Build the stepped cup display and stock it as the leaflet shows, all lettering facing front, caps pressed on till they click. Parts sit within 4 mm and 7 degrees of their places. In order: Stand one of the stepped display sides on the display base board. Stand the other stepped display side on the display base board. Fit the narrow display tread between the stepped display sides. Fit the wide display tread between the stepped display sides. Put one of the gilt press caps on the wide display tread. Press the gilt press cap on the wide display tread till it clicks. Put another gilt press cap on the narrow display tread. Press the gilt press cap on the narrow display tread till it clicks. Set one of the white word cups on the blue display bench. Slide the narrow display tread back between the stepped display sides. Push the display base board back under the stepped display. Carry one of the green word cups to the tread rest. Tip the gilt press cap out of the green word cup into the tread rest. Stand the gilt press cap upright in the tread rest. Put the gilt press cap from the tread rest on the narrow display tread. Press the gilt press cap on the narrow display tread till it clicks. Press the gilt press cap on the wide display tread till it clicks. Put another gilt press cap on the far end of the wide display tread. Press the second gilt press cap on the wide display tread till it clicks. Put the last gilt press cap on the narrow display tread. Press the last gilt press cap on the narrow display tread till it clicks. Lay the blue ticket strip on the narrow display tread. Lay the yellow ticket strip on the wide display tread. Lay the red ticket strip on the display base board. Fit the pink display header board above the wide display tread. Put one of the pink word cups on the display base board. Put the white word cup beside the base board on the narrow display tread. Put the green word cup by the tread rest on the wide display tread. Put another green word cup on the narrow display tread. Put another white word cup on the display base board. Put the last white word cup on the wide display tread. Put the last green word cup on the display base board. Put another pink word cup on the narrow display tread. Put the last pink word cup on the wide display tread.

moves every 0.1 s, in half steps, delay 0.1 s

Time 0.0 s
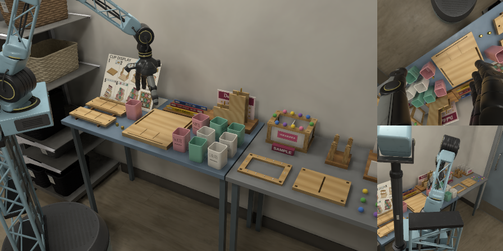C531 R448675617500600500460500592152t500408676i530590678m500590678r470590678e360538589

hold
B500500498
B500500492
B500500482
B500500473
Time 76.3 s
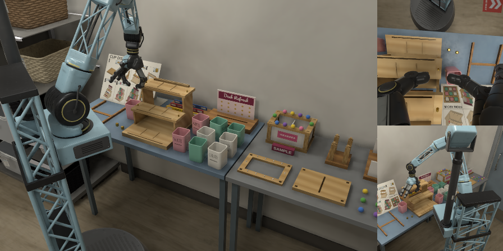C531 R417692668490599487410497544037t500466658i530624657m500526660r470624657e431547592

R458522492496462503500i500501500
R460524491498462502500
R460524491498462502500
R460524491496462503500
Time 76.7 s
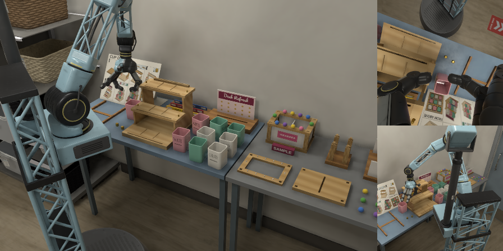C531 R409697666493598482402496517034t500470658i530625657m500527660r470624657e431550597

R461526493496462503500
R463528493496460501500
R464528491496460501500
R465530493496462501500
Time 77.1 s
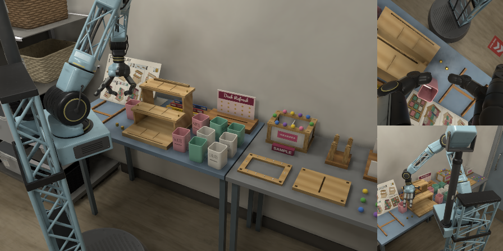C531 R401703664497597477401495488033t500470658i530624657m500527660r470624657e432554604

R467534495496462501500
R471536492496462501500
R473538494496462499500
R477540495496462499500e500532540
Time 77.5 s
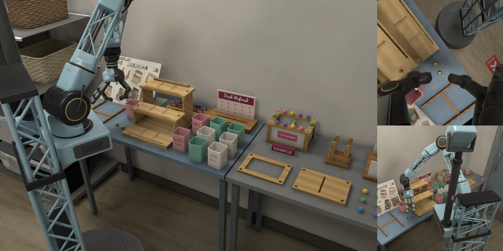C531 R395710663504597474408494461033t500470658i530624657m500527660r470624657e431559612

R481540497498462498500
R487540496498466500500
R494536497498476500500
R498538500498484498500
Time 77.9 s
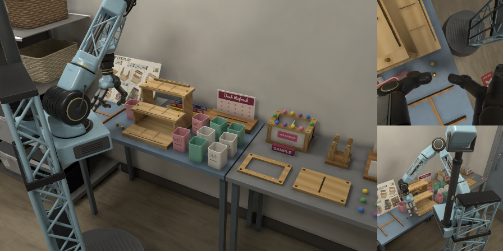C531 R392719663511596474420493441033t500470658i530624657m500527660r470624657e431566619

R500554500
R500572500
R500576500
R506564499
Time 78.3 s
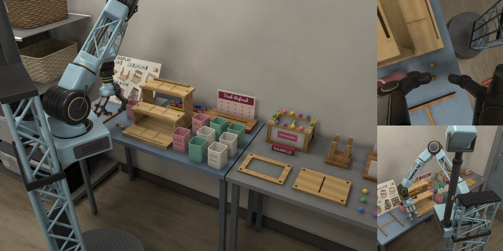C531 R393730663512596473422493438033t500470658i530624657m500527660r470624657e430572626

R524540497
R540522496
R532520498
R514528500
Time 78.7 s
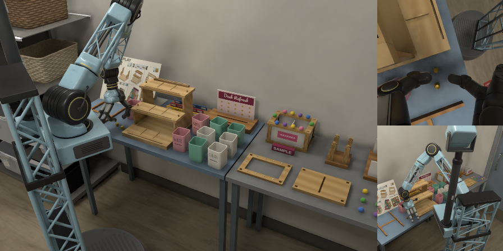C531 R398739662512596474422493438033t500470658i530624657m500527660r470624657e433579630

R502526500
R500516500
hold
R500502500
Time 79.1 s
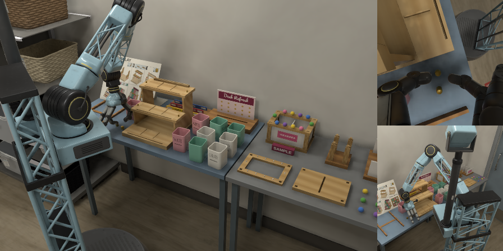C531 R399743662512596474422493438033t500470658i530624657m500527660r470624657e433582632

hold
hold
R500514500t500501500m500499500
R502532502502500500500t500501500
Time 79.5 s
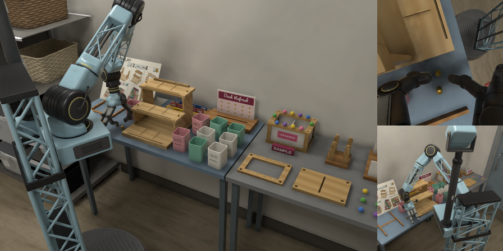C531 R399744663512596474422493438033t500470658i530624657m500527660r470624657e433582633

R502540502t500504499i500498502m500493498r500497503
R502534502t500502500i500500499m500498500r500501500
R500528500t500503499i500499500m500496499r500499502
R500524498t500500501i500502498m500502501r500501499
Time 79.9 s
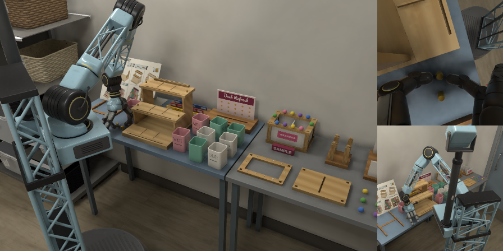C531 R399751663512596475421494438027t500472658i530622659m500523659r470624657e433587636

Ri500503497
R498506498i500503497r500502498
Ri500505496
Ri500503497
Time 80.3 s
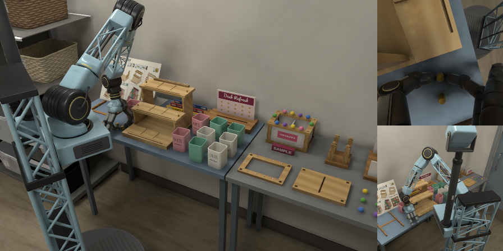C531 R399752663513596475421495438027t500474656i530620661m500525660r470623659e432588637

Rt500500502i500505495m500499500r500503498
R498502498t500503501i500504496m500495500
R497498496
R497496496t500504501m500495500
Rt500503501m500495500
